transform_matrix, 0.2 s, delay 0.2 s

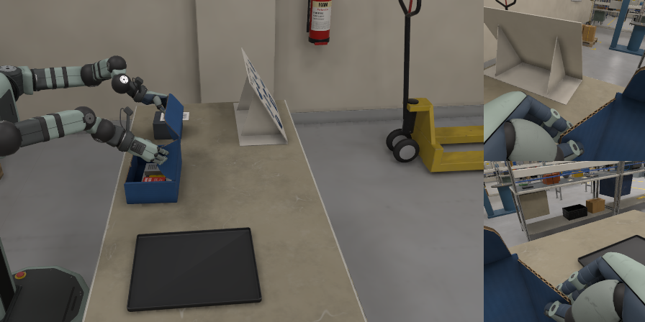R 658 -201 195, 53 59 -61, 69 -71 -8, 0, tips 13 32 104, 17 43 106, 2 41 105, -10 40 101. L 660 87 194, 53 -59 -62, -69 -72 9, 0, tips 13 -32 104, 18 -43 105, 4 -42 104, -11 -40 101. Base. Camera 823 -1608 975, 5 86 -50, 100 -6 -1
right matrix: 0.486 0.695 0.530 0.658 0.379 -0.714 0.588 -0.201 0.788 -0.085 -0.610 0.195; gripper: 0.000; thumb: 0.013 0.032 0.104; index: 0.017 0.043 0.106; middle: 0.002 0.041 0.105; ring: -0.010 0.040 0.101
left matrix: 0.495 -0.692 0.526 0.660 -0.379 -0.716 -0.586 0.087 0.782 0.090 -0.617 0.194; gripper: 0.000; thumb: 0.013 -0.032 0.104; index: 0.018 -0.043 0.105; middle: 0.004 -0.042 0.104; ring: -0.011 -0.040 0.101
base: 0.000 0.000 0.000

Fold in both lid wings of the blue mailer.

right matrix: 0.625 0.553 0.550 0.667 0.307 -0.823 0.478 -0.158 0.717 -0.130 -0.684 0.198; thumb: 0.015 0.058 0.092; index: 0.016 0.025 0.097; middle: 0.004 0.033 0.100; ring: -0.010 0.039 0.101
left matrix: 0.641 -0.541 0.544 0.669 -0.303 -0.830 -0.468 0.044 0.705 0.136 -0.696 0.197; thumb: 0.016 -0.057 0.092; index: 0.016 -0.028 0.098; middle: 0.003 -0.038 0.101; ring: -0.010 -0.038 0.101
